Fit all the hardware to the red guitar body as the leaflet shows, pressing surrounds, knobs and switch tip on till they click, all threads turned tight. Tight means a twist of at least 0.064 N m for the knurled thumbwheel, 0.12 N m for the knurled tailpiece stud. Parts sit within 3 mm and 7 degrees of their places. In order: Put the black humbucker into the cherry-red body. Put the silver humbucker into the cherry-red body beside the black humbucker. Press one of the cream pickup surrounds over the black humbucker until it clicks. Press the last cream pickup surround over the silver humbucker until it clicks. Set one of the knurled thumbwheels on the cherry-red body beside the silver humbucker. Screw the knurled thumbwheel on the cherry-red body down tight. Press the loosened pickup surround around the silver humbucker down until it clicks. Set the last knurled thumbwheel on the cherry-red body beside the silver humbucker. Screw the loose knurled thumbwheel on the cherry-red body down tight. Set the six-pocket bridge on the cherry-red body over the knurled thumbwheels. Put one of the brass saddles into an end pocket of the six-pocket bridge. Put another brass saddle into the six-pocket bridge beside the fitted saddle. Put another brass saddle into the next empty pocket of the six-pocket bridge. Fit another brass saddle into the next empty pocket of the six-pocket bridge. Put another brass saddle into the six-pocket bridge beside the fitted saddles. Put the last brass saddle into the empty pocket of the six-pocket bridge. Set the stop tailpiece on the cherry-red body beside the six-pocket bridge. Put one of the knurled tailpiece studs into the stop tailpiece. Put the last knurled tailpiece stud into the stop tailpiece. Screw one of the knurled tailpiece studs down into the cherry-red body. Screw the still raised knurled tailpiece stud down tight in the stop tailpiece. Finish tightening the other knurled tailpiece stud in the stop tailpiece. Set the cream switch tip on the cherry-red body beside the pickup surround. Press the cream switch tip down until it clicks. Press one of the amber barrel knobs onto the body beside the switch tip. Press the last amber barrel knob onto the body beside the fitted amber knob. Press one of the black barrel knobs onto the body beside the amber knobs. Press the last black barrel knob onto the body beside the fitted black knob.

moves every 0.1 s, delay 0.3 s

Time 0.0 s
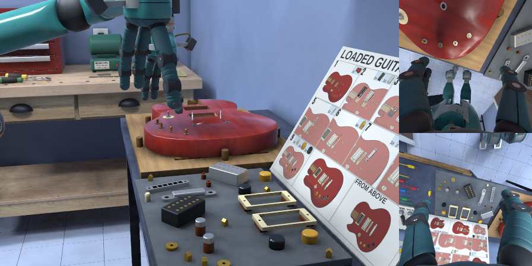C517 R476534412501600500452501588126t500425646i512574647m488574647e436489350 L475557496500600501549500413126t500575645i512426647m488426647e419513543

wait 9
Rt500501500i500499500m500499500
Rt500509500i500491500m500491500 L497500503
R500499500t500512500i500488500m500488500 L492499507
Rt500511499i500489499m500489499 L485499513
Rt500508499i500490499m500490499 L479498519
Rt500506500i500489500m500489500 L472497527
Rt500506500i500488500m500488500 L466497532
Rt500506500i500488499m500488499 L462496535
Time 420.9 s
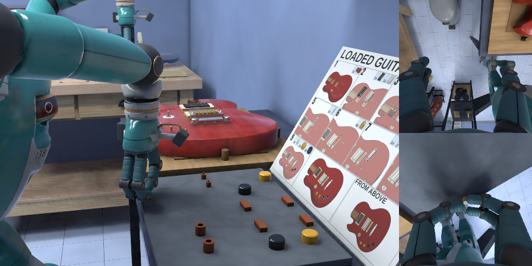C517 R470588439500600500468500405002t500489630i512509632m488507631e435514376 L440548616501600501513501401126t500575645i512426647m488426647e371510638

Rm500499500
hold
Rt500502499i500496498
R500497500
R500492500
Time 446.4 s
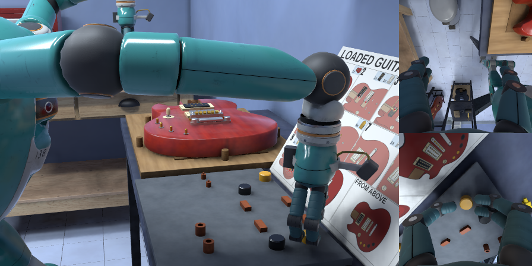C517 R536588404500600500455500411030t500476629i512523631m488523630e462523397 L440548616501600501513501401126t500575645i512426647m488426647e371510638

Rt500506500i500495500m500495500
hold
Rt500505500i500495500m500495500
Rt500503500i500495500m500495500
Ri500495500m500495500
Rt500502500i500495500m500495500
Rt500498500i500499500m500500501
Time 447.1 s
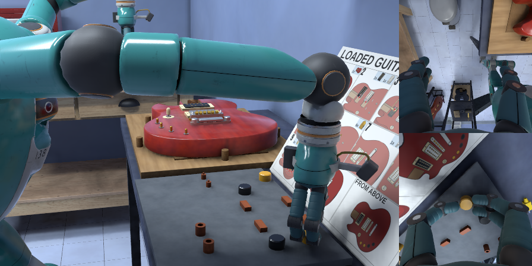C517 R536588404500600500455500411020t500482629i512518631m488518630e462523397 L440548616501600501513501401126t500575645i512426647m488426647e371510638

Rt500502498i500497498m500498499
Rt500506496i500495497m500495497
Rt500509495i500492496m500493496
Rt500507497i500493497m500494497
hold
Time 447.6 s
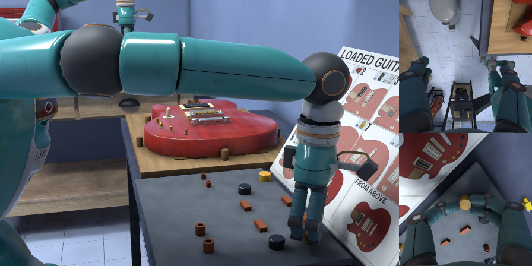C517 R536588404500600500455500411016t500482629i512514631m488515631e462523397 L440548616501600501513501401126t500575645i512426647m488426647e371510638

hold
R500495500
R500488500
R500480501e499489502 Le499500500
R498476503e500486502
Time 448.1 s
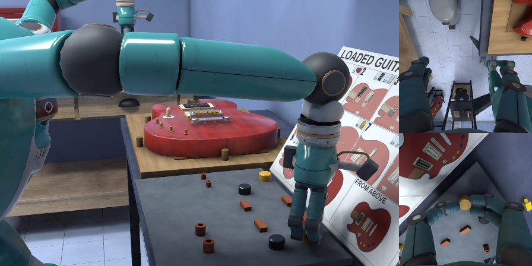C517 R536588404500600500455500411015t500482630i512514631m488514631e462523397 L440548616501600501513501401126t500575645i512426647m488426647e371510638

R495477510500501500500
R490481518500502500500
R485485527500504500500
R481487535500505500500
R477489542500506501500
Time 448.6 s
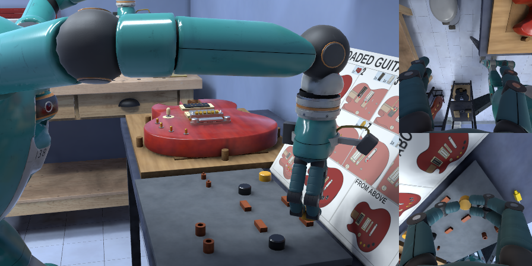C517 R535578406500600500454500411015t500482630i512514631m488514631e461518397 L440548616501600501513501401126t500575645i512426647m488426647e371509638

R476490545500507500500
R476491545500508500500t500508495
R475491545501509500500t500509494m500494497
R475491546501509500500t500510494i500493496m500493497e501490506
R475492546500509500500e503489509
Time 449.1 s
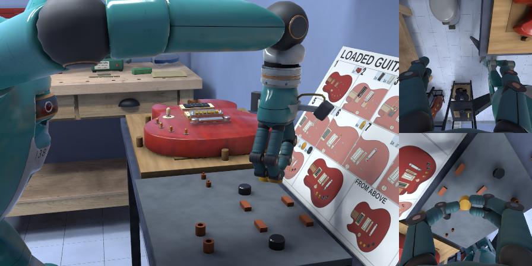C517 R524571425500600499446500416015t500482630i512514631m488514631e457513394 L440549616501600501513501401126t500575645i512426647m488426647e371509638

R475492545500509501500i500492496e506490512
R476492545501509501500
R476494546501509500500m500492496
R475494546500509500500t500506497i500494497m500494497
R475494546500509500500t500503499i500496498m500496498
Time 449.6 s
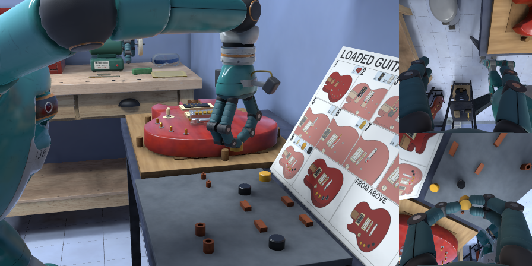C517 R510567450500600499433500426014t500483629i512514631m488514631e458508398 L440548616501600501513501401126t500575645i512426647m488426647e371509638

R475495546500510500500e510488525
R475496546501510500500
R475497546501509500500
R475498546500508500500m500497498
R475498547500508500500t500502499
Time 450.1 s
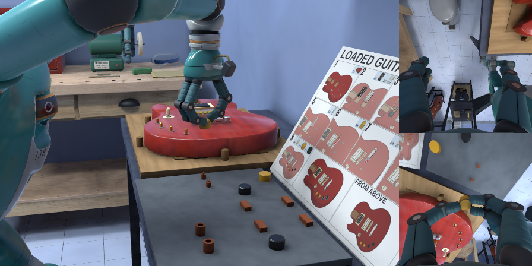C517 R496564475500600499421500439014t500483629i512514631m488514631e463503409 L440549616501600501513501401126t500575645i512426647m488426647e371509638

R475499546501509500500e507490538
R475501546501508500500e505490539
R475503545501507500500e504493541
R476505543500507500500
R480509537500506500500
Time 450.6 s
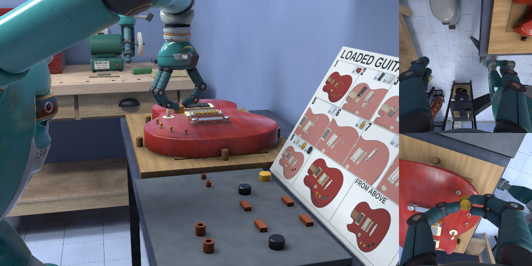C517 R482562500500600500412500452014t500483629i512514631m488514631e468498428 L440549616501600501513501401126t500575645i512426647m488426647e371510638

R485512529501504500500
R491514517501502500500
R495514508
R498510503
R500507501
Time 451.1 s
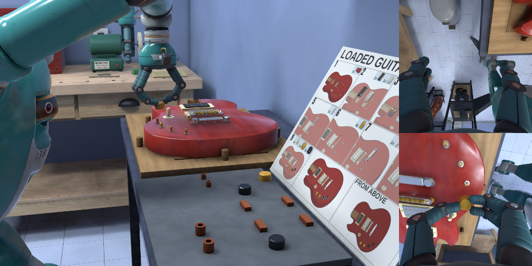C517 R470566521500600500407500463014t500483629i512514631m488514631e470496448 L440548616501600501513501401126t500575645i512426647m488426647e371510638

hold
hold
hold
hold
R499502499
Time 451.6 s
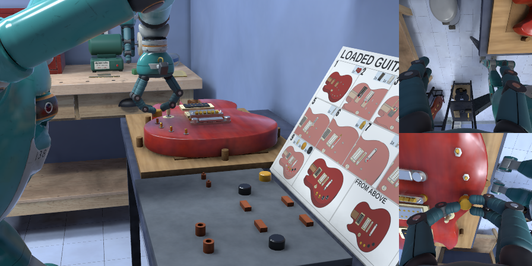C517 R469571524500600500407500463014t500483629i512514631m488514631e471498451 L440548616501600501513501401126t500575645i512426647m488426647e371510638

R499503499
R500503499
R500502500
hold
hold
R500500500
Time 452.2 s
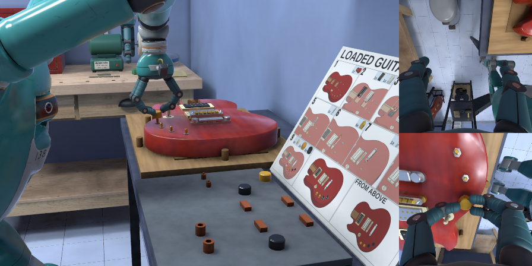C517 R468572523500600500407500463014t500483629i512514631m488514631e471499451 L440548616501600501513501401126t500575645i512426647m488426647e371510638

hold
Rt500502500m500496497
R500502500
R500505500
R500508500
R500510500
R500512500
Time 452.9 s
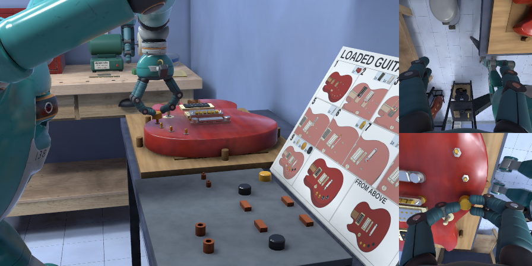C517 R468572523500600500407500463014t500483629i512514631m488514631e471499451 L440548616501600501513501401126t500575645i512426647m488426647e371510638

R499513500
R499515500
R499515500t500503501i500497499m500497500
hold
hold
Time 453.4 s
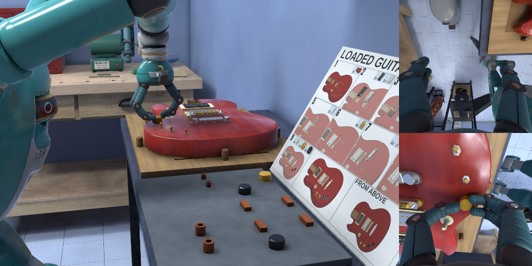C517 R469576524500600501407501464015t500482627i512514631m488514630e472501451 L440548616501600501513501401126t500575645i512426647m488426647e371510638

R498506499499500501500
R498500499
R498497500
R498496500
hold
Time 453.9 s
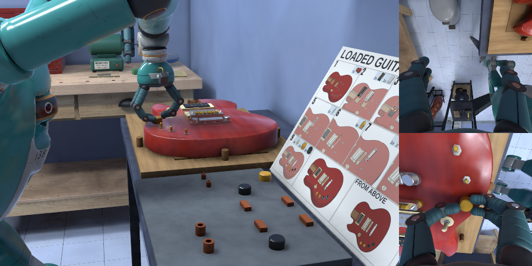C517 R469576524500600501407501464015t500483626i512515631m488515631e472501451 L440549616501600501513501401126t500575645i512426647m488426647e371510638

Rt500504498
Ri500498499m500498499
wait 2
Rt500502499i500499500m500499500
Rt500499500i500499500m500499500
Rt500498500i500502500m500502500
R500499500t500497500i500504500m500504500
Rt500496500i500505500m500505500
Rt500492500i500509500m500508500
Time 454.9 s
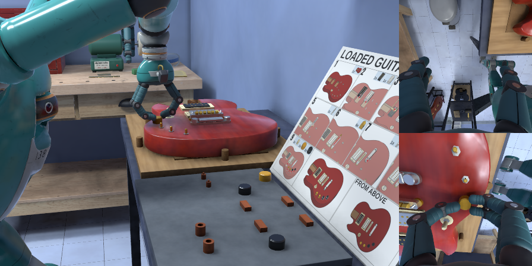C517 R468575523500600500407500464014t500482629i512513631m488514631e472501451 L440548616501600501513501401126t500575645i512426647m488426647e371510638

Rt500491501i500507500
Rt500491501
Rt500491502
Rt500491501
hold
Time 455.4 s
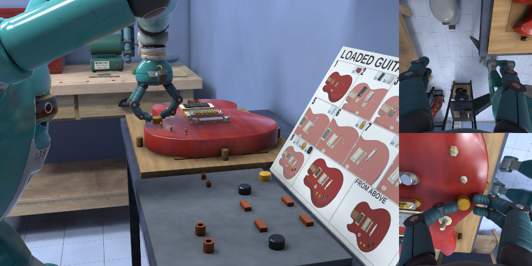C517 R468575523499600500407499463026t500479629i512522631m488521631e472501451 L440548616501600501513501401126t500575645i512426647m488426647e371510638

Rt500491502
Rt500491502
hold
Rt500491502
Rt500490503
R505494502
R505487502e496491500
R508479500501501499500t500490502
R512471497501503498500
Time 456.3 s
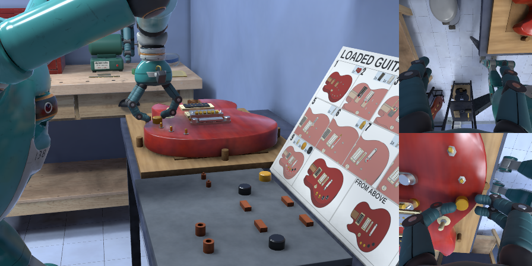C517 R467575523499600500407499463030t500476629i512523631m488523631e472501451 L440548616501600501513501401126t500575645i512426647m488426647e371510638

R513479487500507499500t500505499
R519485480500511500500t500509498
R525491473500515500500
R531494468499519500500
R533496466499521500500t500502500
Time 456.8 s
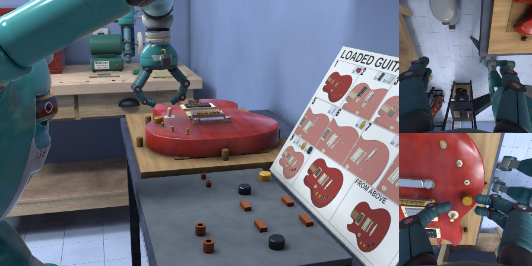C517 R472565520500600501405500470037t500469631i512523631m488523631e470496447 L440549616501600501513501401126t500575645i512426647m488426647e371510638

R532497466500522500500
R531499467500523499500
R530501468500523499500e496500481
R529504469500522500500
R529505470500522500500
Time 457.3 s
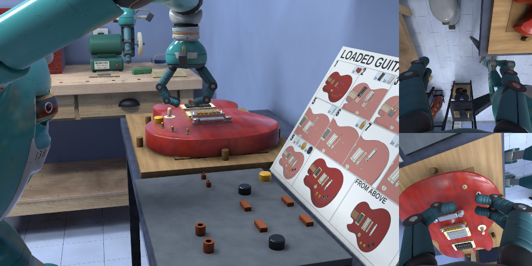C517 R489562502500600500400500508031t500476630i512523631m488523631e469496433 L440549616501600501513501401126t500575645i512426647m488426647e371510638

R530508469499522500500
R530509468499522499500
R531511468500523499500
R532514467500523499500
R532516467500521499500
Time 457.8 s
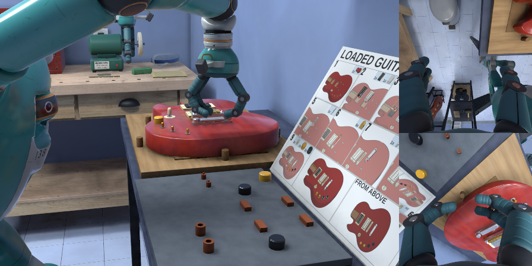C517 R506565485499600500412500548031t500476630i512523631m488523631e467498423 L440549616501600501513501401126t500575645i512426647m488426647e371509638

R530519468500519500500
R526520472500515500500
R520522479499511499500e503509500
R513522487499507499500
R506518494
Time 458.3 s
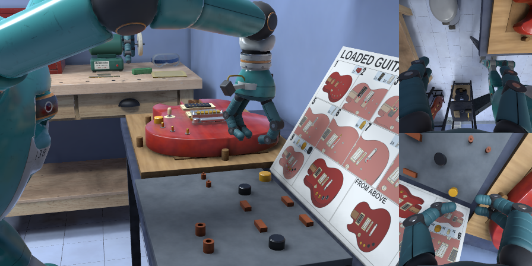C517 R523574468499600501438499578031t500476630i512523631m488523631e469505418 L440548616501600501513501401126t500575645i512426647m488426647e371509638

R502513498
R500508499
R500504500
R500502500
hold
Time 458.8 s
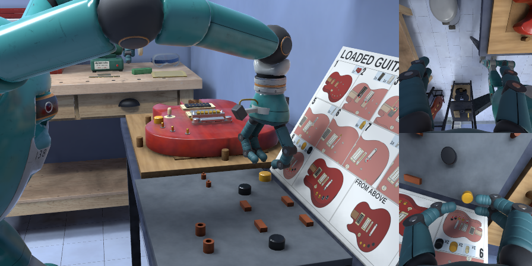C517 R528583463500600500445500583031t500476630i512523631m488523631e470510419 L440548616501600501513501401126t500575645i512426647m488426647e371509638

hold
hold
R499504501
R498508502
R499508501
R500506500
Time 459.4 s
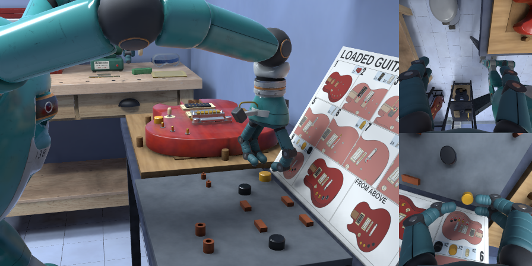C517 R528584463500600500445500583031t500476630i512523631m488523631e470510419 L440548616501600501513501401126t500575645i512426647m488426647e371509638

R500504500
R500503500
R500502500
hold
R500501500
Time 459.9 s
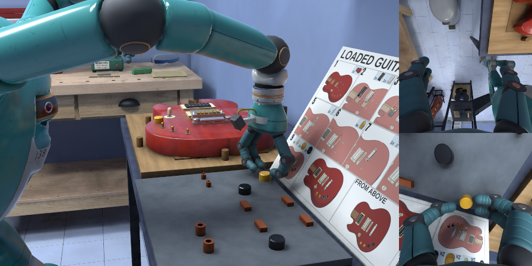C517 R527588463500600500445500583031t500476630i512523631m488523631e471512419 L440548616501600501513501401126t500575645i512426647m488426647e371509638

hold
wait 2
Rt500504500i500494500m500494500
hold
Rt500504500i500494500m500494500
Rt500503500i500494500m500494500
